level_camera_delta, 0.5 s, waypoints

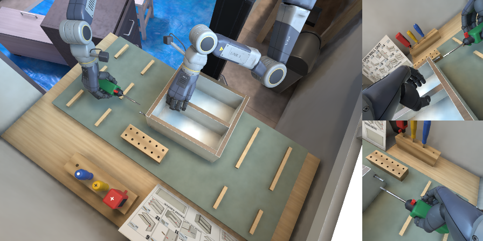R -220 722 397, 44 88 19, -42 39 -82, 36, tips 15 20 124, 21 71 126, 3 71 126, -12 70 123, -28 69 110. L 33 678 342, 4 100 3, 51 -4 86, 33, tips 15 -23 124, 21 -71 125, 4 -71 125, -12 -71 121, -28 -73 109. Base. Camera 840, 7 93 35, 100 -7 0

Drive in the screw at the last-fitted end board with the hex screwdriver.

R486498476504500499485t497532490i500483496m501490496r501494499l502498499 L454496423502498500499t500500500i500500500m500500500l500500500 B500500500
